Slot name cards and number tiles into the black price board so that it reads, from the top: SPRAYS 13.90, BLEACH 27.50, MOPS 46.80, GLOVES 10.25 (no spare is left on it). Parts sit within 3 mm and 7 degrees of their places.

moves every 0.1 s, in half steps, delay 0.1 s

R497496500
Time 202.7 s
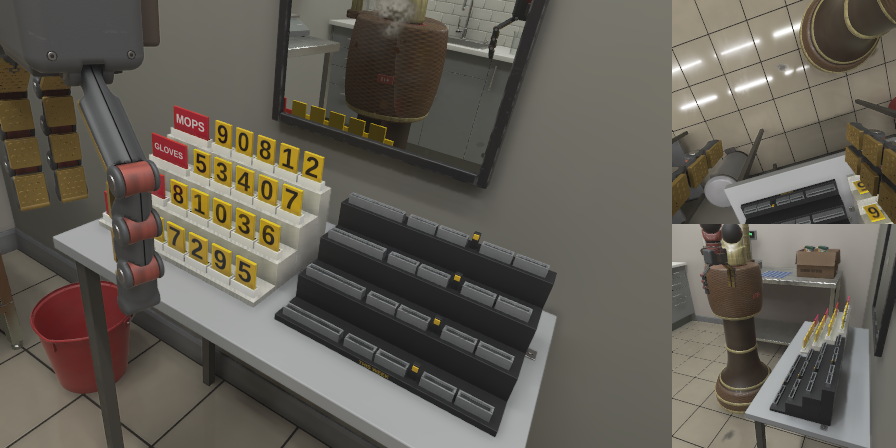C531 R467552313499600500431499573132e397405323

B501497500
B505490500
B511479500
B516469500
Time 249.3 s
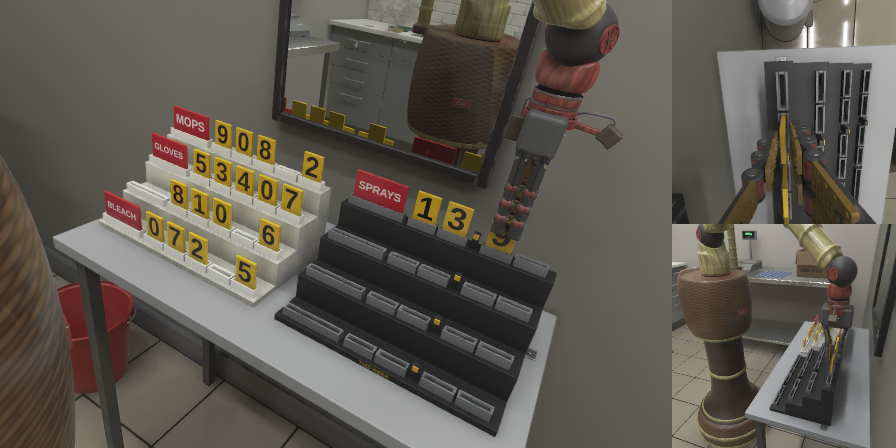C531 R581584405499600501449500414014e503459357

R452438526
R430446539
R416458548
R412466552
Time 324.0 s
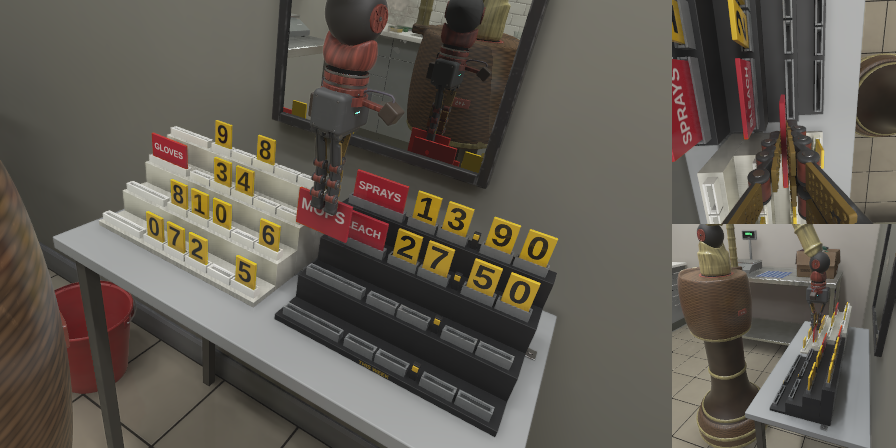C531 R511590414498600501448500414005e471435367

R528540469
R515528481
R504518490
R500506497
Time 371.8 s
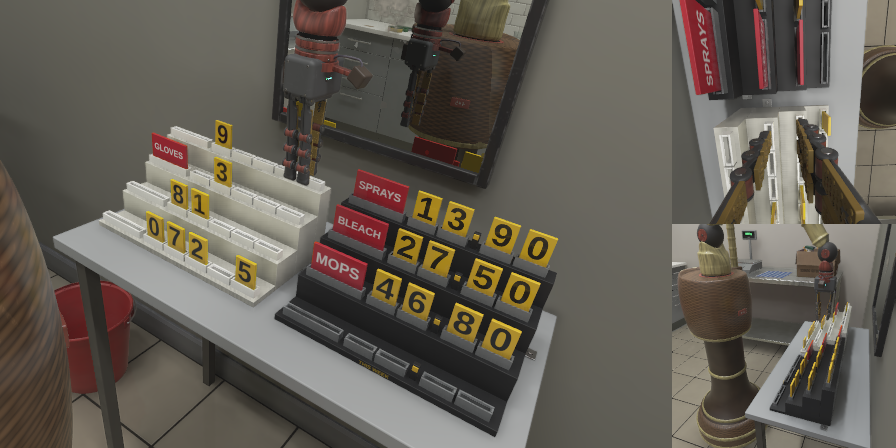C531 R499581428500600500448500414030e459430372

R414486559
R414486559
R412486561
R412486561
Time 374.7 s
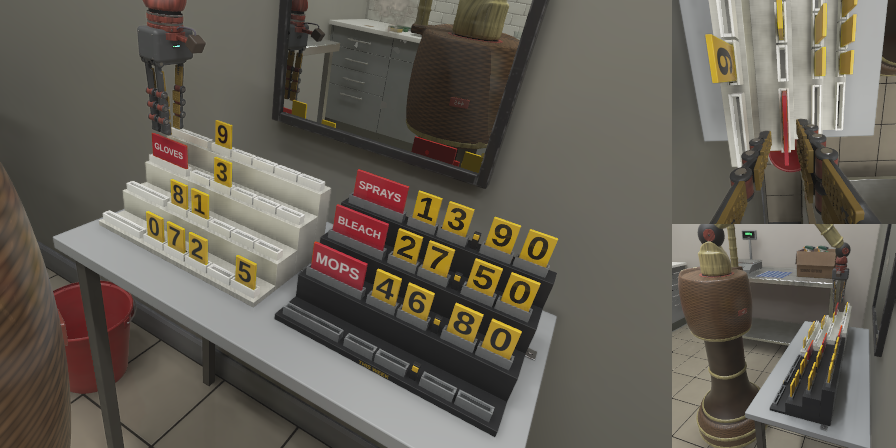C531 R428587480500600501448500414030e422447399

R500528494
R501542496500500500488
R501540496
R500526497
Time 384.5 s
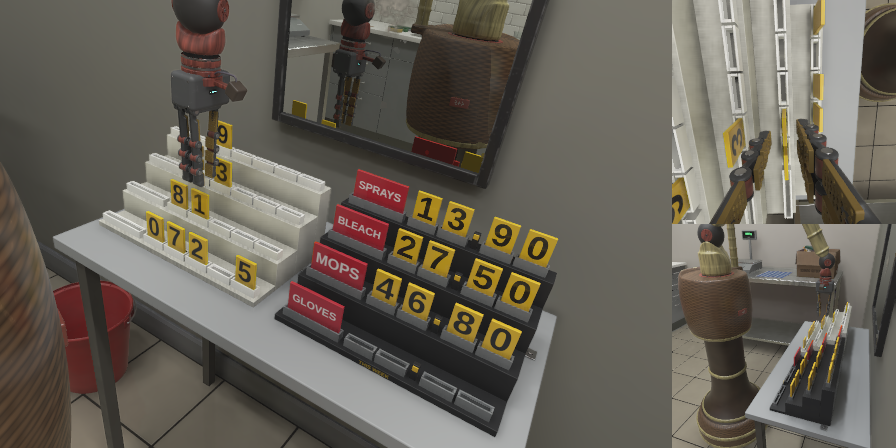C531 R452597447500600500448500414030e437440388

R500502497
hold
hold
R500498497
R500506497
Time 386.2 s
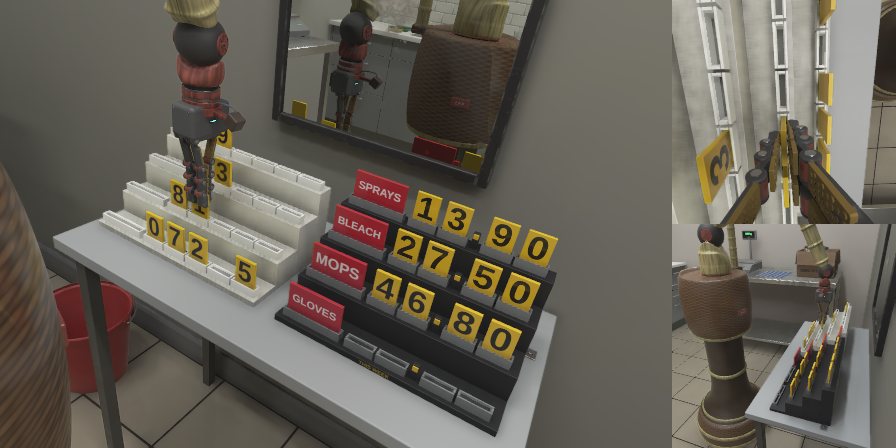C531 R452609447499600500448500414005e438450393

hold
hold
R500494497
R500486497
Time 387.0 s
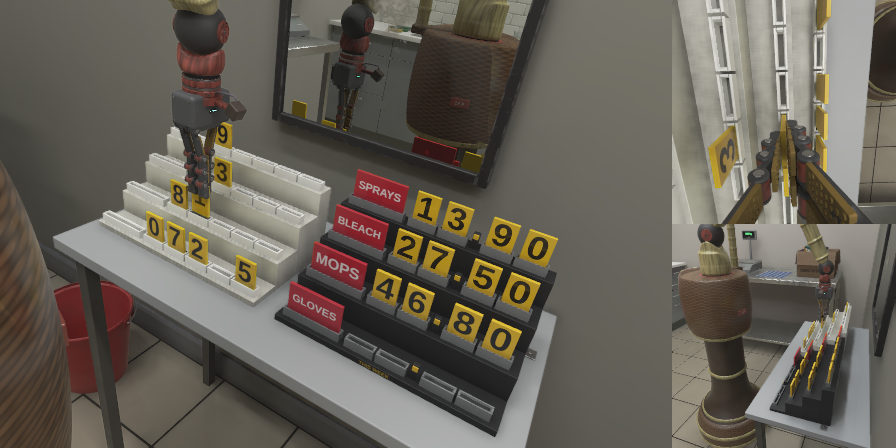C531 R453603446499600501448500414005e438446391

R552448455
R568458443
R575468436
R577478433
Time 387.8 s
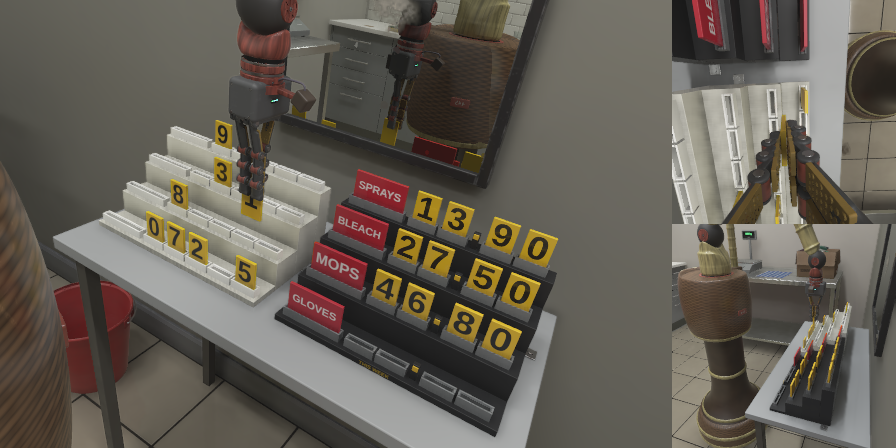C531 R481590422498600501448500414005e453432374

R582492431
R582494431
R580494432
R579496431
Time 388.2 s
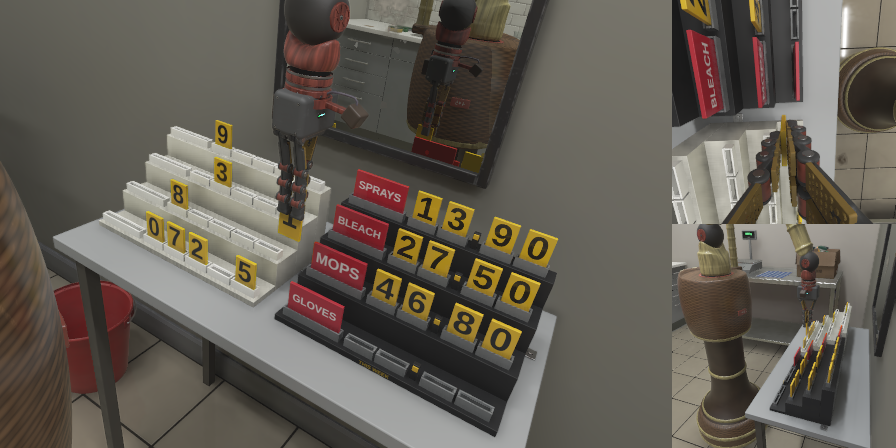C531 R499589407498600501448500414005e463430365

R580496432
R580500432
R580508432
R569528439
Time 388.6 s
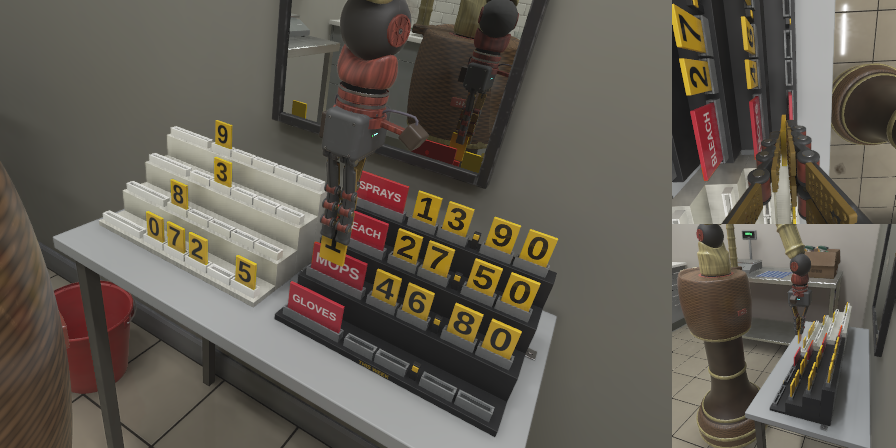C531 R514589395498600501448500414005e473431356

R560548449
R544566464
R527576476
R512570487
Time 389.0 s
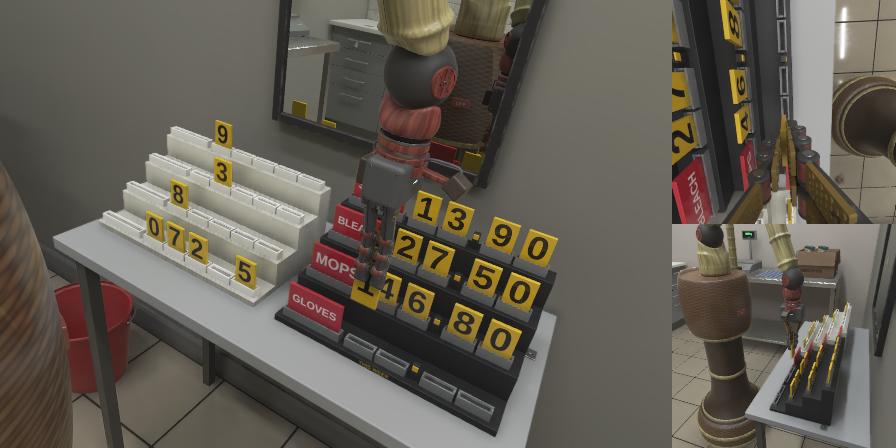C531 R528601383498600501448500414005e484439352

R503556494
R500536497
R499520499
R500506500
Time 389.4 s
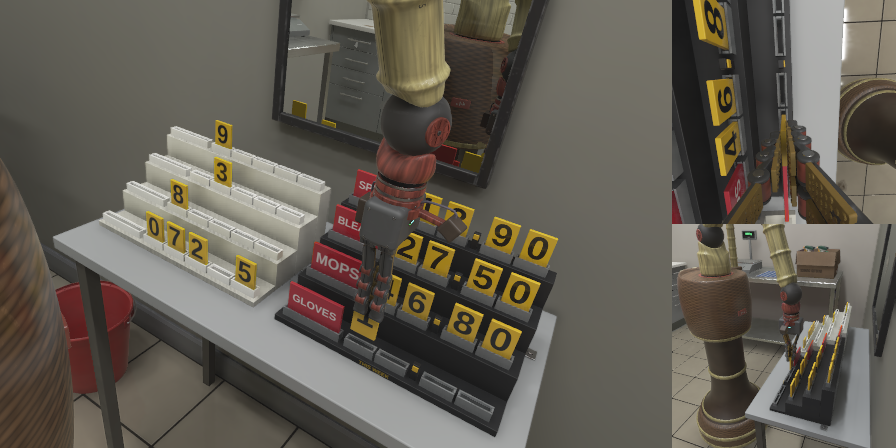C531 R529613382499600501448500414005e489449354

hold
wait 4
R497496500
R496496502
hold
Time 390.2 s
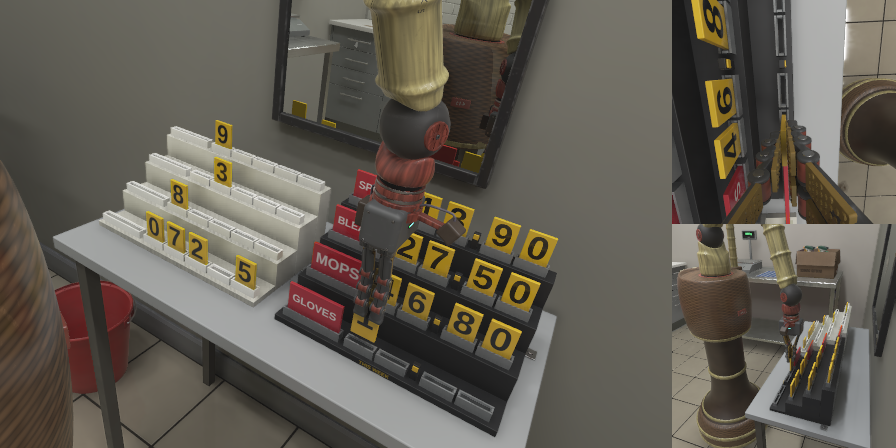C531 R529613382499600501448500414005e490450354

hold
hold
R500504497
R498512496
R498516496
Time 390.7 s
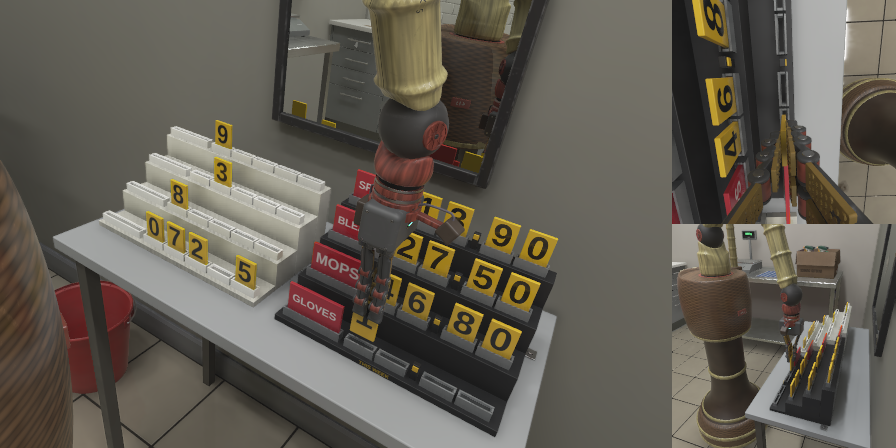C531 R529614382499600501448500414005e490451354

R500516497
R499518499
R499520499
R500516500500500497500
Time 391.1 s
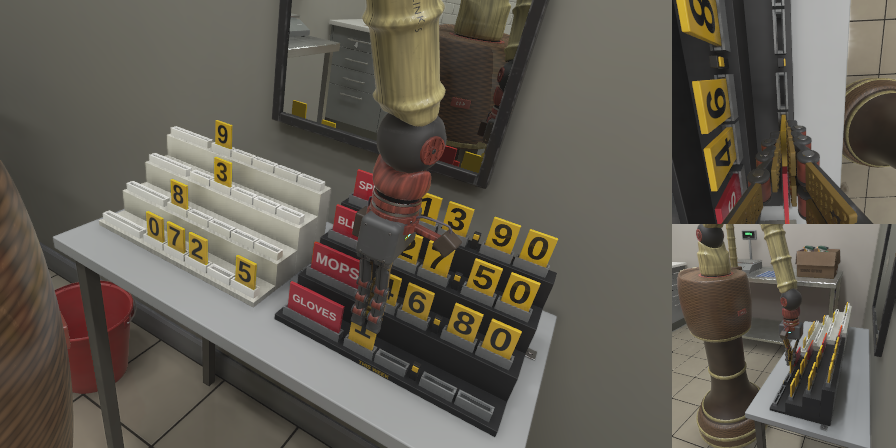C531 R529618382499600501448500414005e491455355

R499510499
hold
hold
R499496499
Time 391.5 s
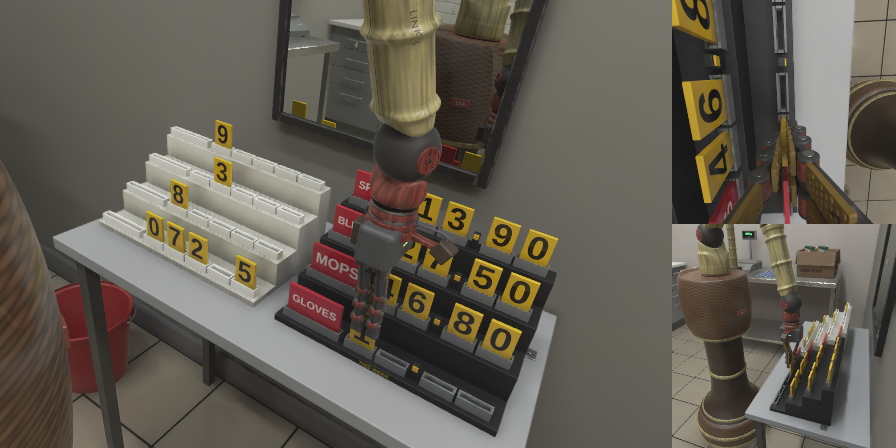C531 R529621382500600501448500414005e492457356

hold
hold
hold
R499496499500500500510
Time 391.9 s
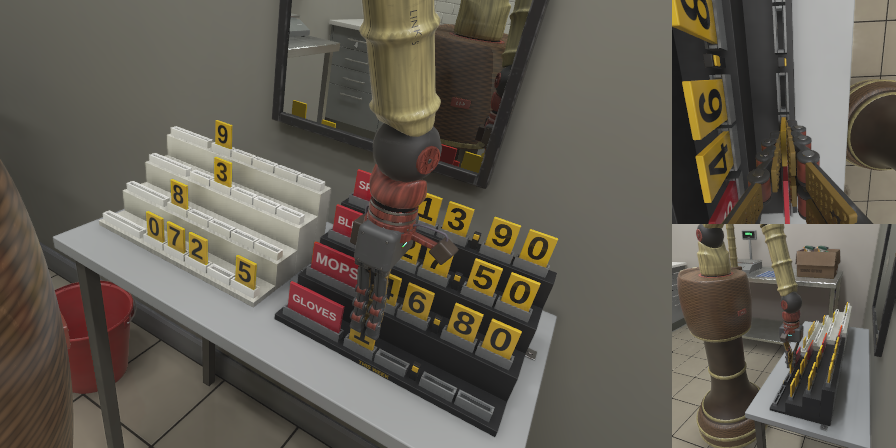C531 R529621382500600500448500414005e492457356

R499496499500500500508
R499498499
hold
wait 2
R499492499500500500516
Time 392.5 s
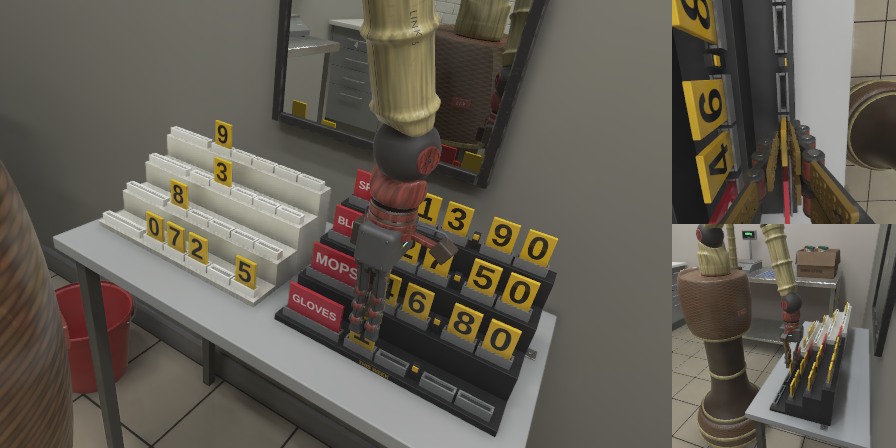C531 R529621382500600500448500414014e492457356

R499482499
R490468502
R478450510
R460438523
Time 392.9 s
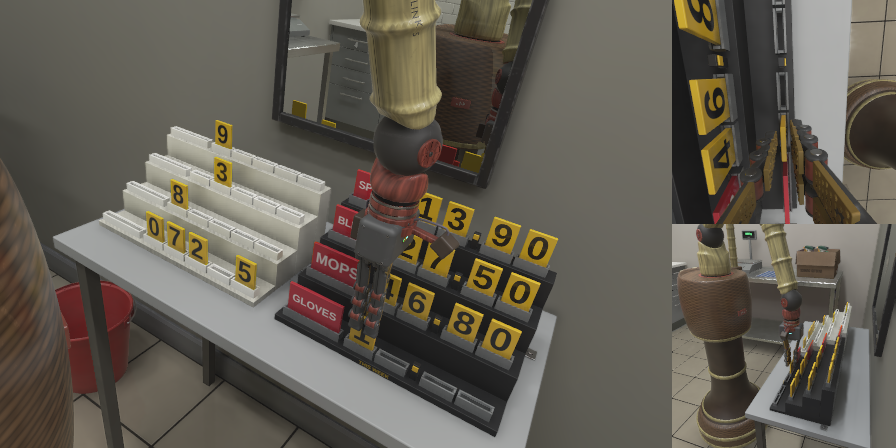C531 R529619382500600500448500414016e490454356

R437442537
R417452546501500501500
R409464552
R411474554
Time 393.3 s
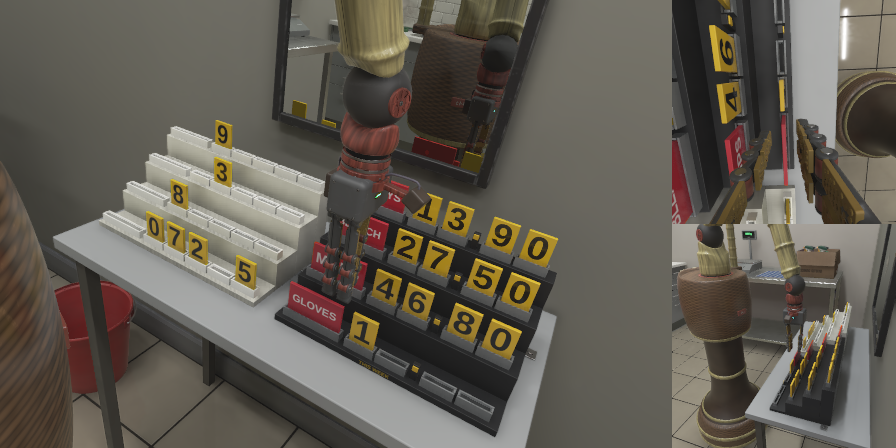C531 R516606390500600501448501414030e480443359

R409482555
R408486554
R406490553
R408490554
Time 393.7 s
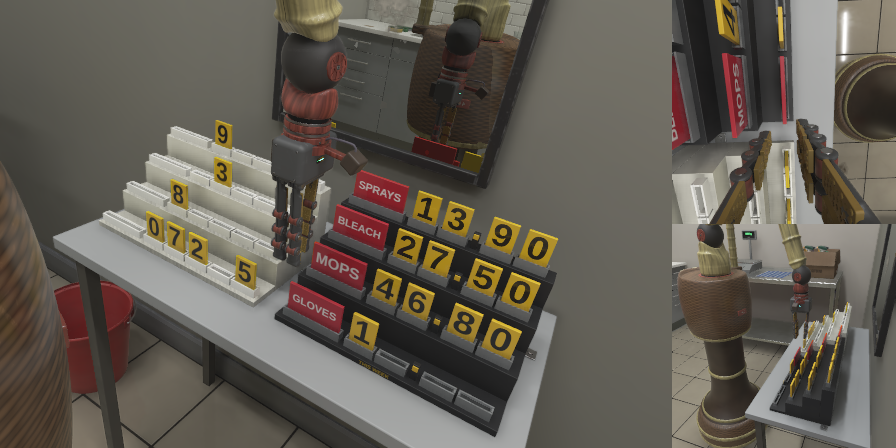C531 R499602401500600501448501414030e467438367

R408494554
R406496553
R406498553
R408498554
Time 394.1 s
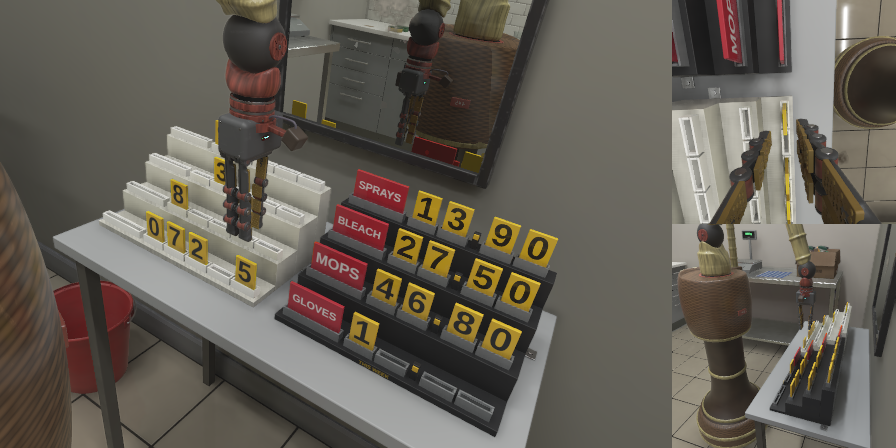C531 R476601414500600500448500414030e454436375

R408500554
R406502555
R408504554
R409508552
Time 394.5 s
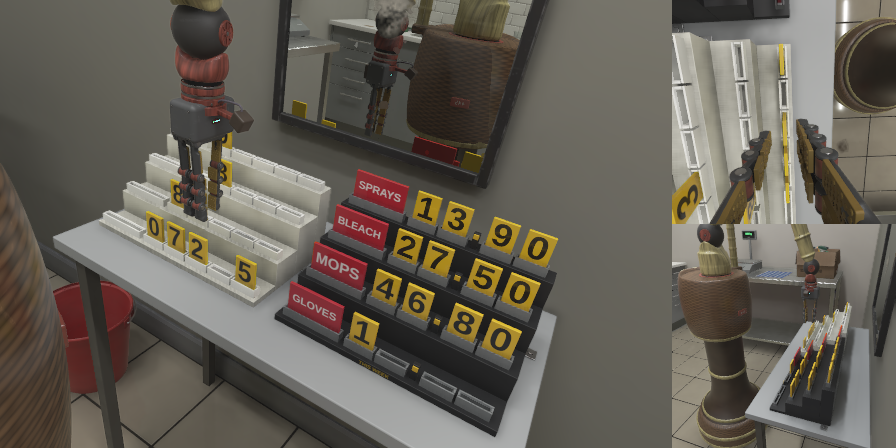C531 R458601425500600500448500414030e441438382

R415512549
R424518545
R441524535
R460526523
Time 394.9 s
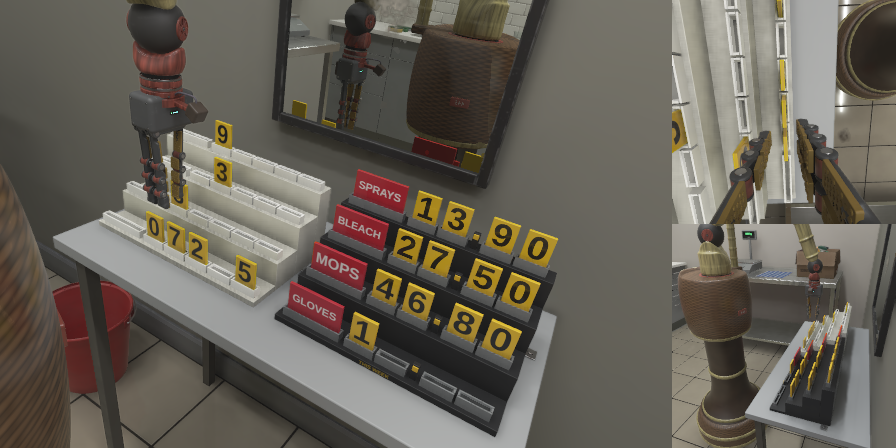C531 R439604436501600500448500414030e429442389

R479522511
R493514502
R499504499
hold
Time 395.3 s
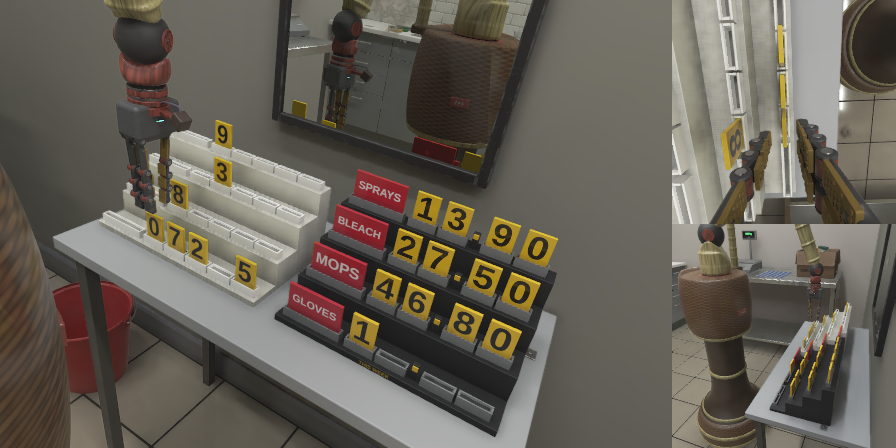C531 R432610441500600500448500414030e426447392

hold
hold
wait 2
R503496497
hold
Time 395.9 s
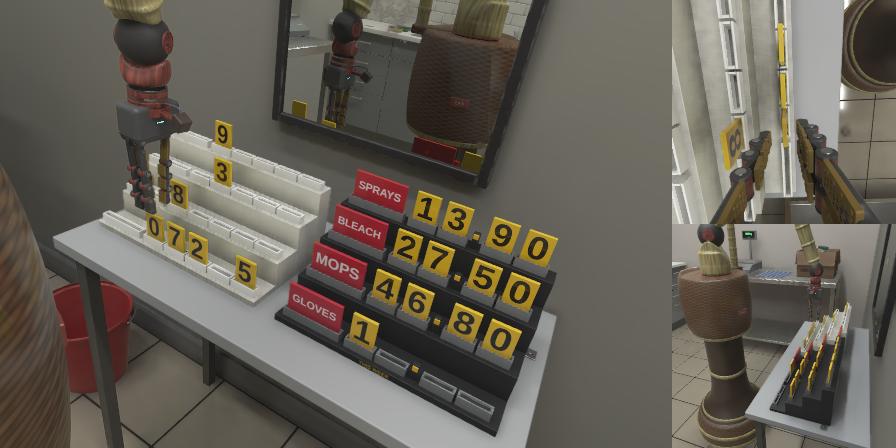C531 R432610441500600501448500414030e426447393

hold
hold
R498506496
R498518496
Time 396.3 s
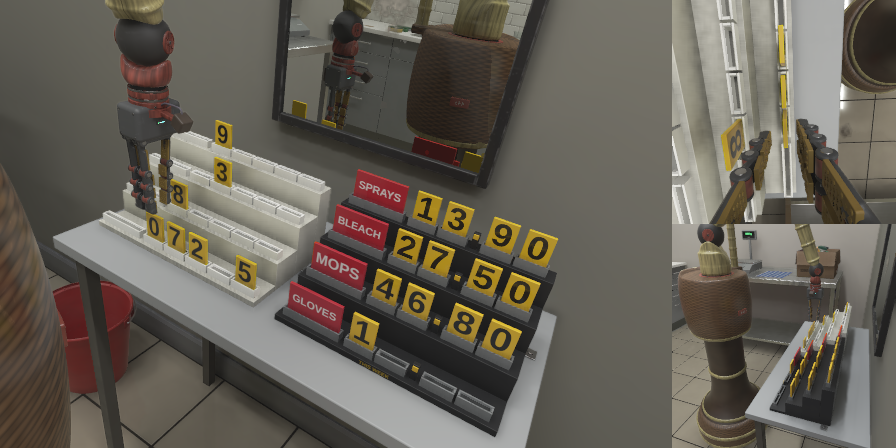C531 R432610441500600501448501414030e426447392

R498534496
R500542497500500500488
R501536496
R501522499
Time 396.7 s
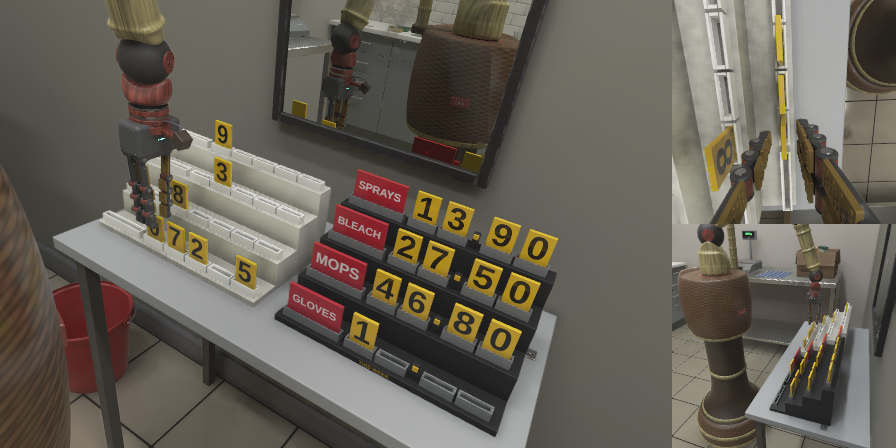C531 R432619441500600500448500414030e426453395

R500508497
hold
hold
R500496497500500500482
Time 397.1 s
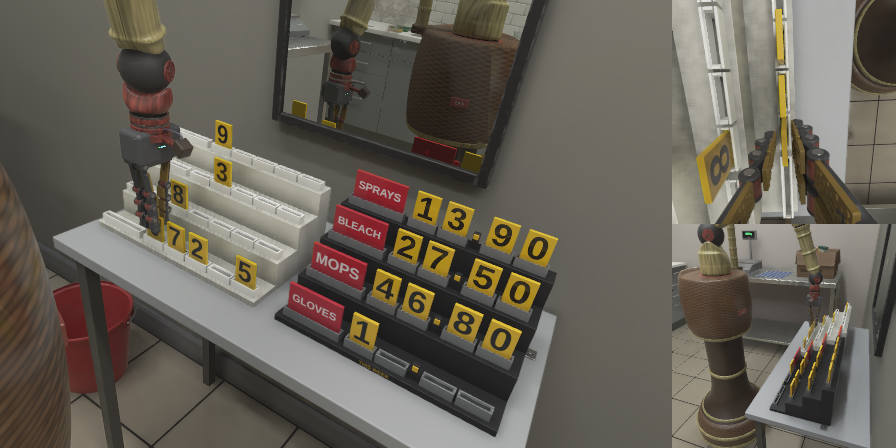C531 R432621441500600501448500414018e427456396

hold
hold
hold
hold
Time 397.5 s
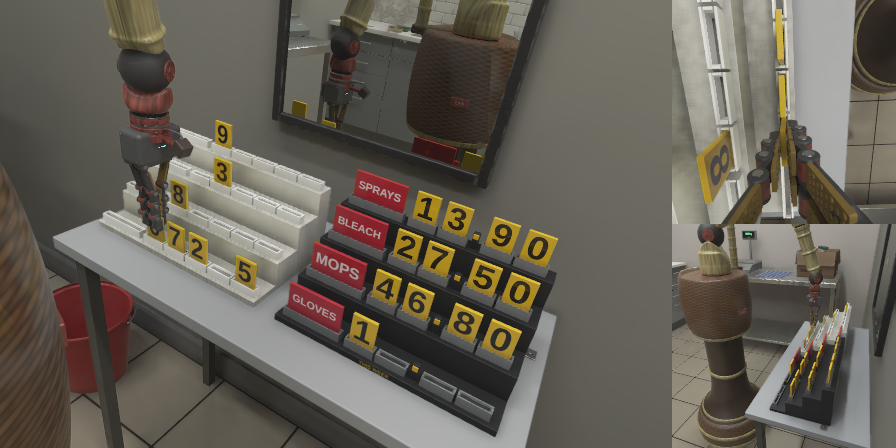C531 R432621441500600500448500414005e427456396

hold
R500494497
R500484497
R500472497
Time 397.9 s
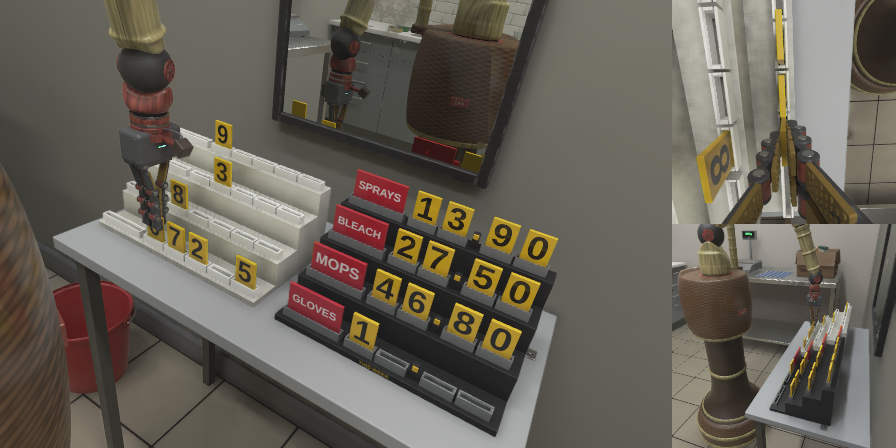C531 R432621441500600500448500414005e427456396

R500454497
R501436496
R508414494
R516402488499500501500
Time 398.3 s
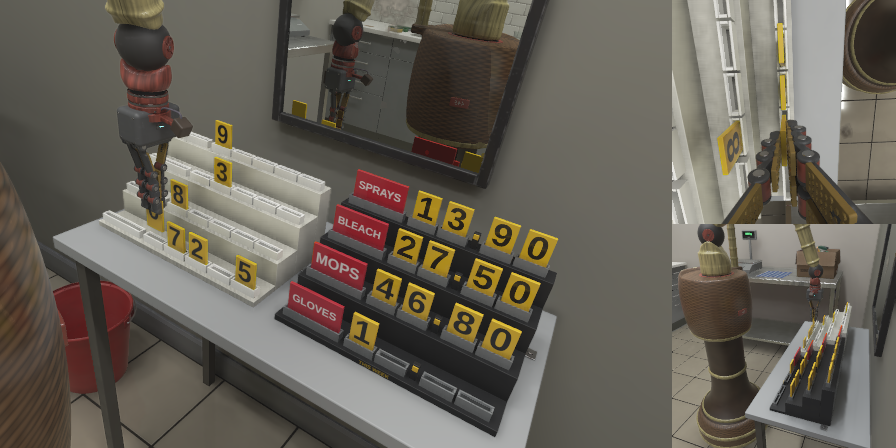C531 R432610440500600501448501414005e426448393

R530400479
R545410471
R563434460
R578458452
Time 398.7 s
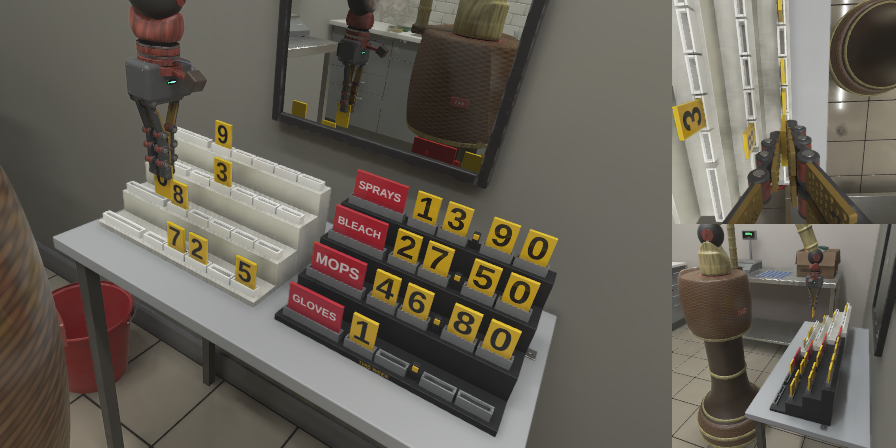C531 R440590436499600501448500414005e429432383

R588482445
R592494443
R593498442
R595498443
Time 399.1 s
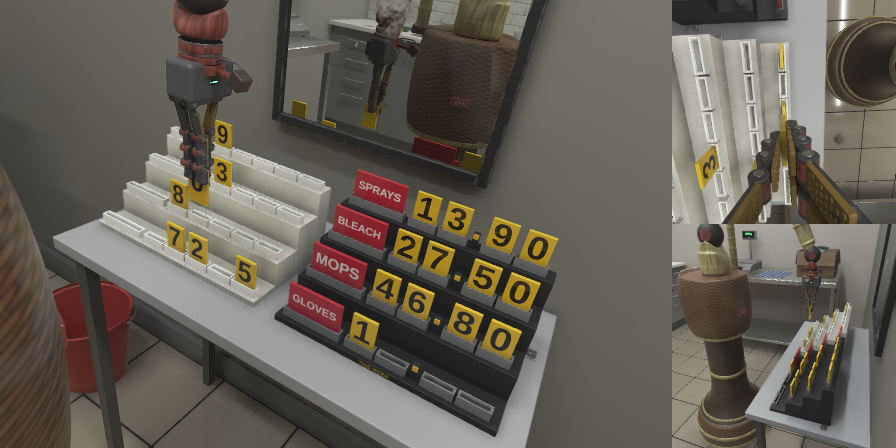C531 R457587426498600501448500414005e440427375

R593500442
R592500440
R593498442
R593500442
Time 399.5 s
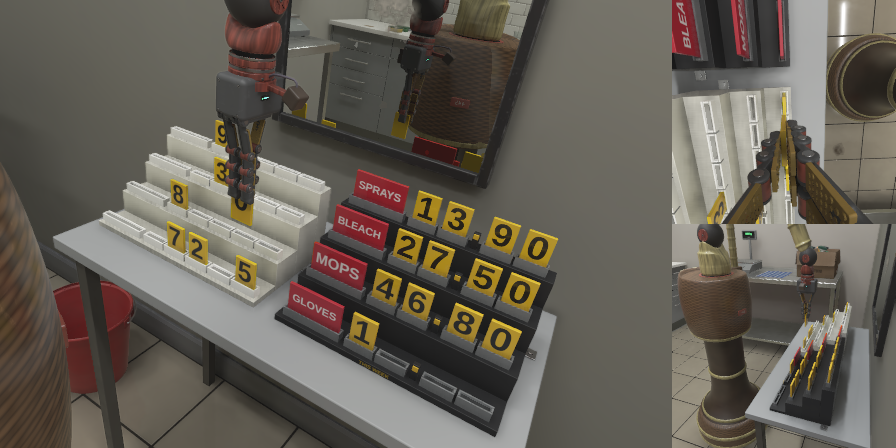C531 R477587414498600501448500414005e452426368

R593500442
R595500440
R595500440
R595500440
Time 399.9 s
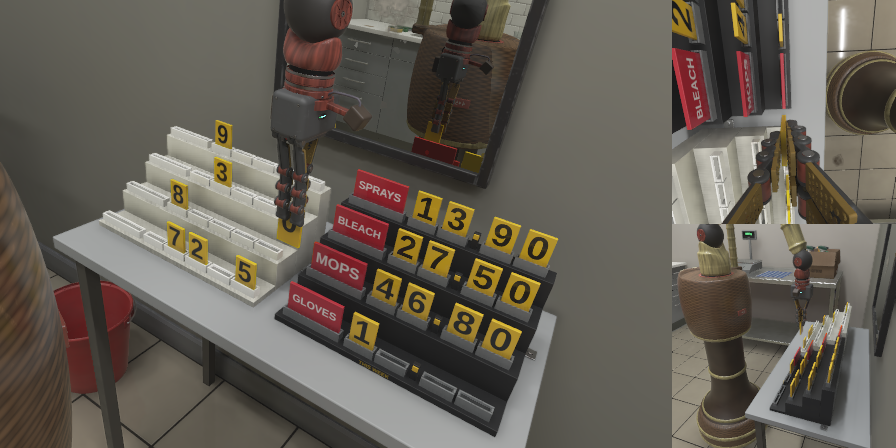C531 R499588400498600501448500414005e464427361

R593498442
R593498442
R595502443
R592510443
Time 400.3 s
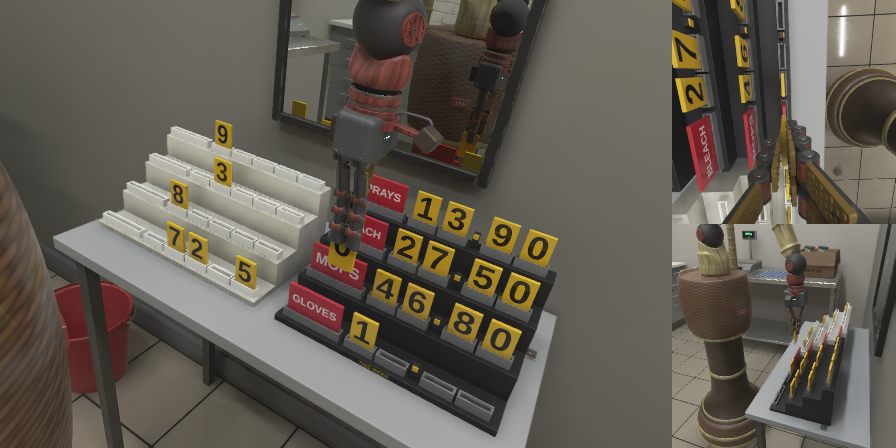C531 R520588388498600501448500414005e475429353

R584528446
R574546454
R555568466
R536580478
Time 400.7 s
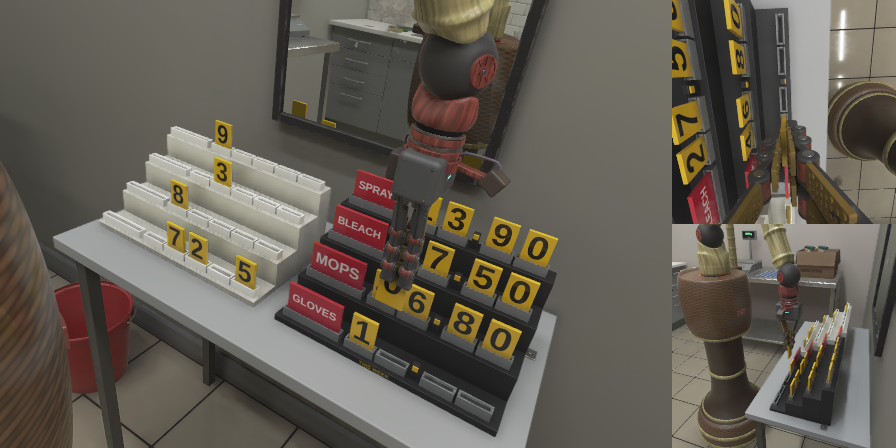C531 R537596377498600501448500414005e487437347

R518574486
R505558494
R500540497
R499524499
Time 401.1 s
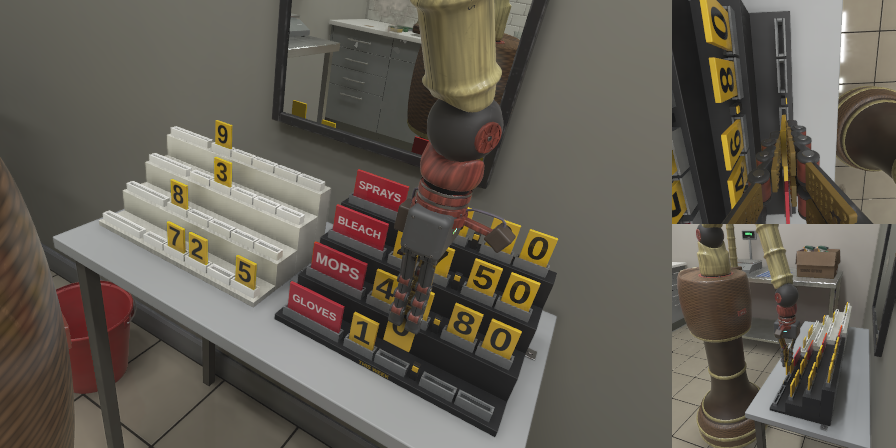C531 R541611375498600501448499414005e495450348

hold
hold
hold
R497498500
hold
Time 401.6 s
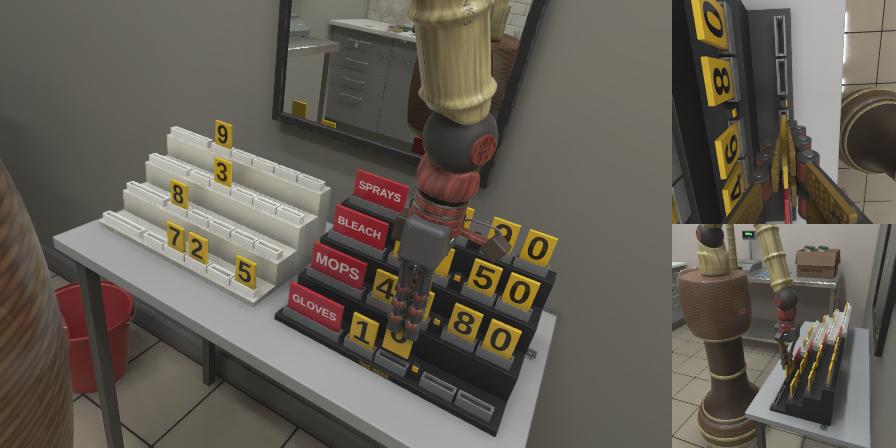C531 R541613375499600501448500414005e496453348

hold
R497496500
hold
R497496500
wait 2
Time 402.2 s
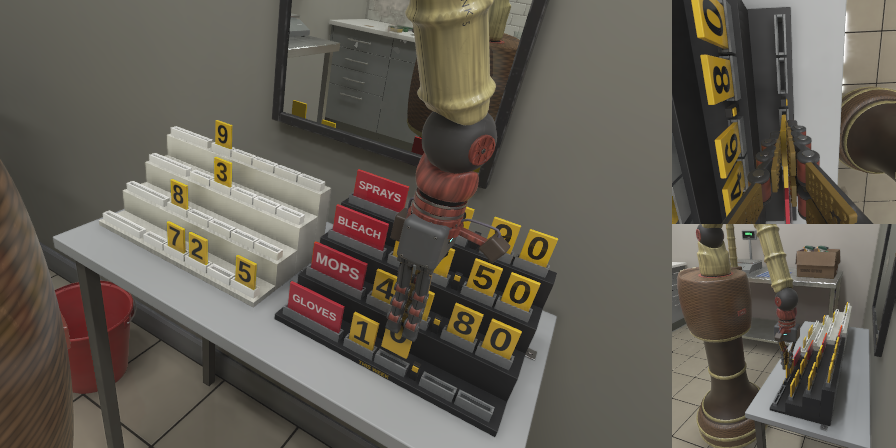C531 R541613375499600501448500414005e496453349

R499504499501500499500
R497512497500500497500
R497516497
R497516500
R497518500
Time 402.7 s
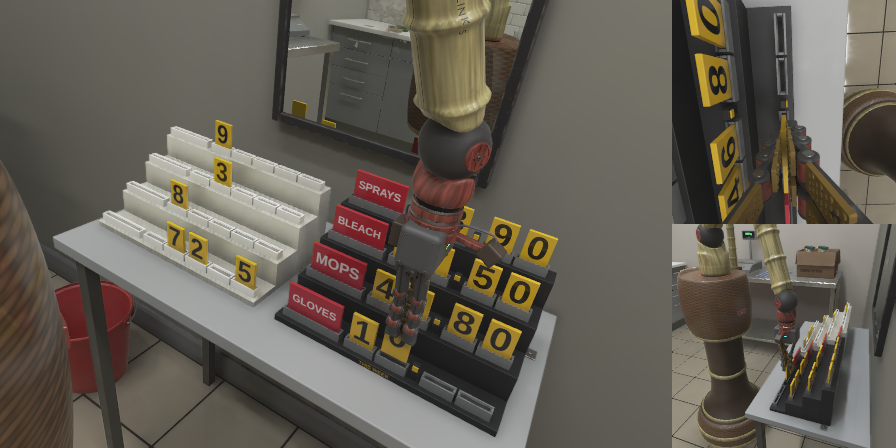C531 R541616375500600501448500414005e496455349

R499518499
R499514499
R499510499
R499504499
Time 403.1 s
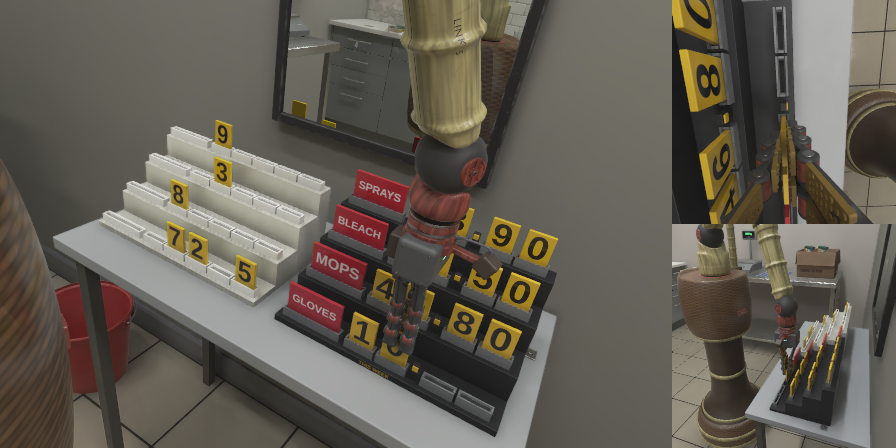C531 R541620375500600500448500414005e497458350

hold
hold
R497498500500500500510
R497498500500500500508
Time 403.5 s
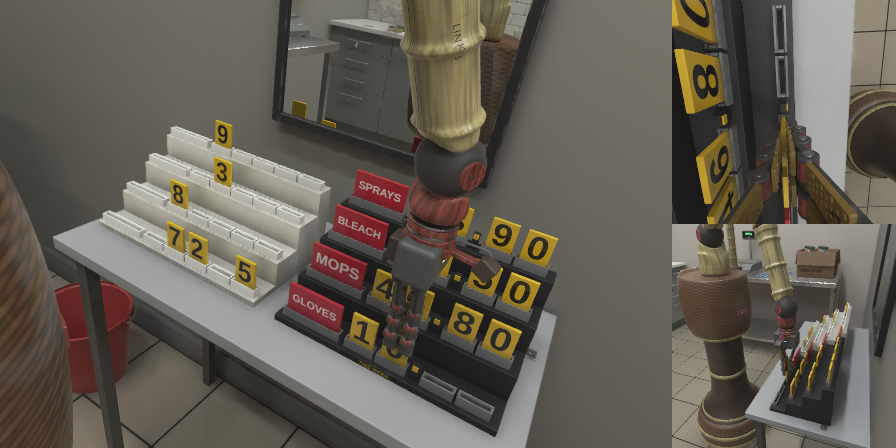C531 R541621375500600501448500414005e498459350

hold
hold
hold
hold
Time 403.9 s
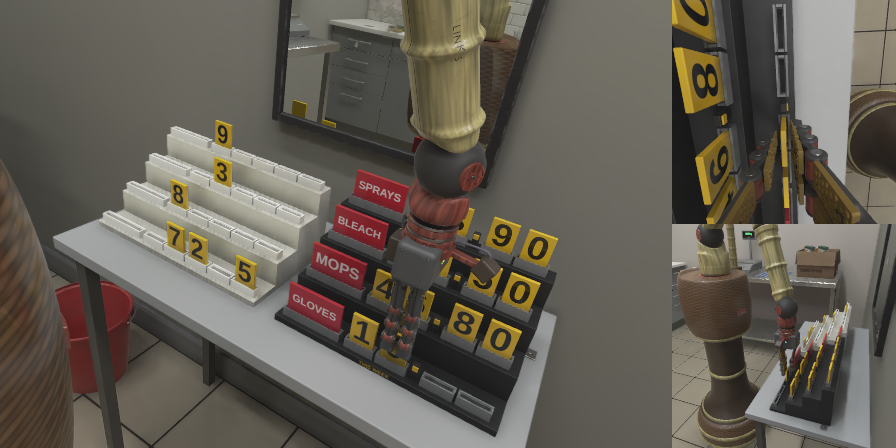C531 R541621375499600501448500414016e498459350

R497490497500500500515
R497480497
R490462505
R478444512
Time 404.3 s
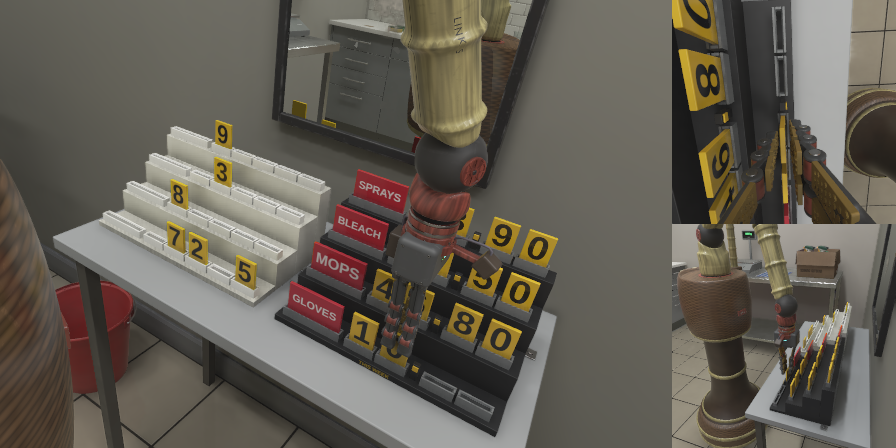C531 R541619375499600501448500414014e497458350

R456436525
R434442537
R419454548
R412466552
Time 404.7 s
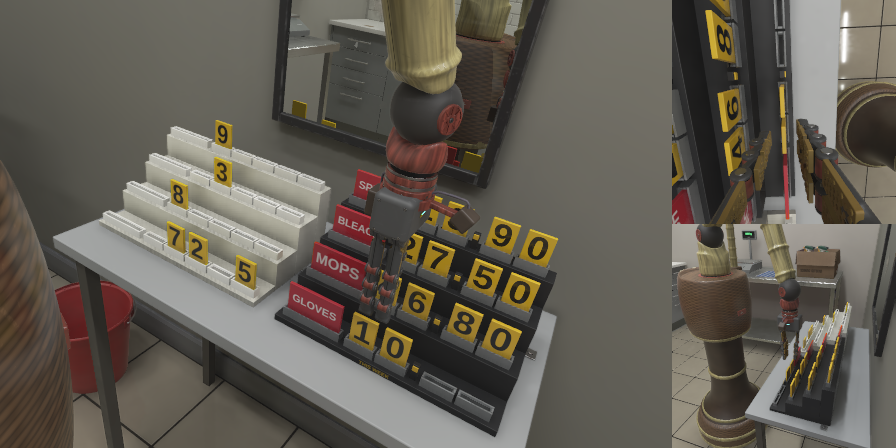C531 R530607381500600501448501414030e489446352

R411476554
R409482552
R408486554
R406490553
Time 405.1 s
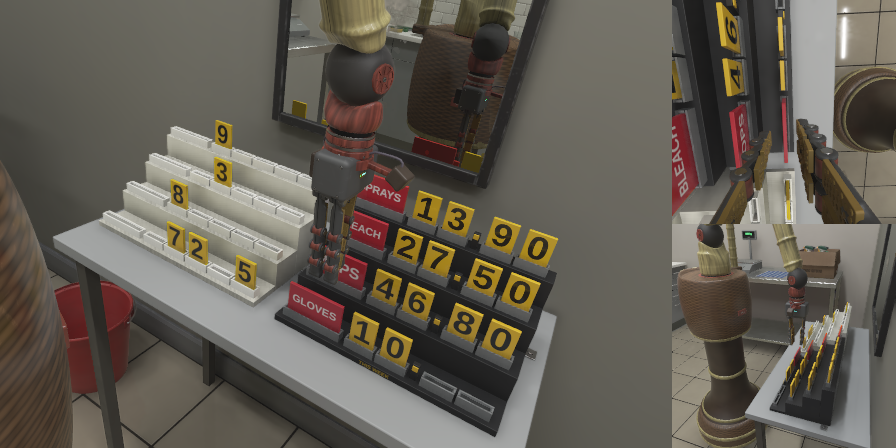C531 R513602392500600500448500414030e477439360

R408494554
R408496551
R409496552503500503500
R409498552
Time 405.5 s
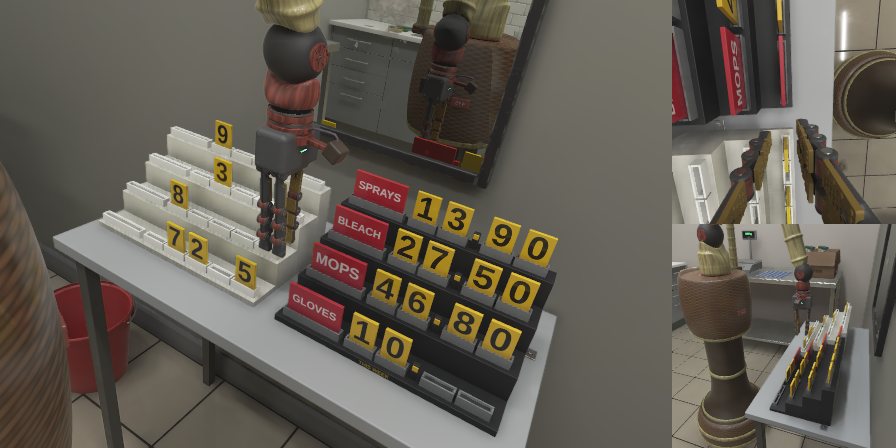C531 R490601406500600500448500414030e465437368

R409502552
R409506552500500503500
R410510551
R416514548
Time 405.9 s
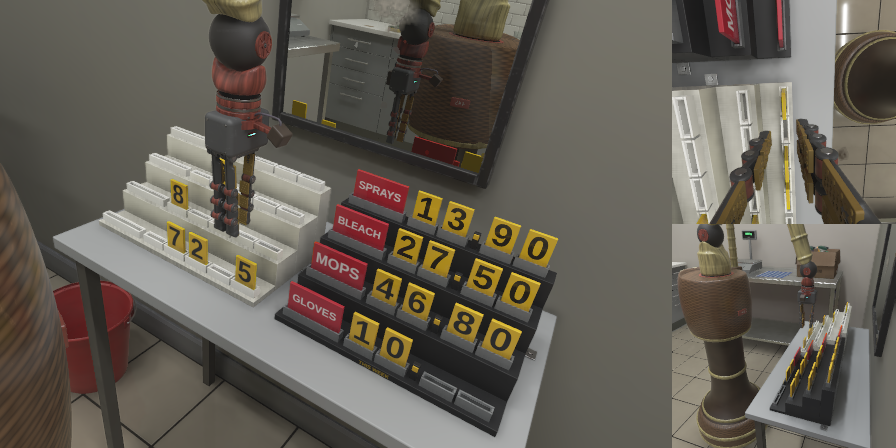C531 R471602417500600500448500414030e453437376

R428520540
R446526529
R467526519
R485522508
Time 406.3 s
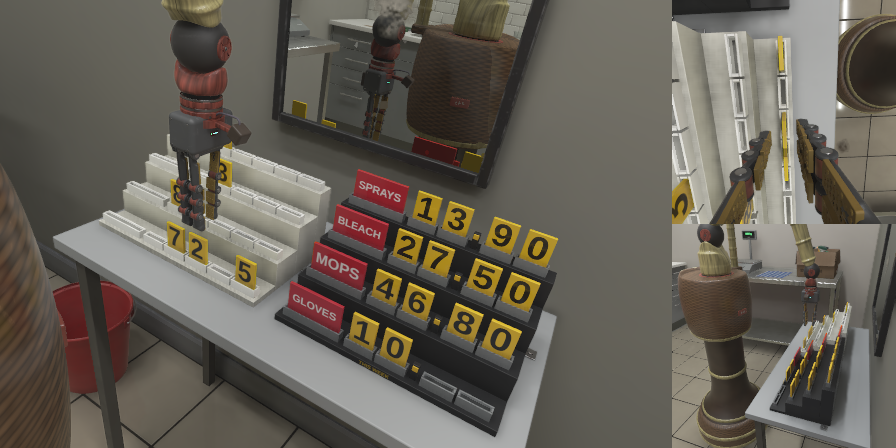C531 R457607426500600500448500414030e443441384

R496512502
hold
hold
hold
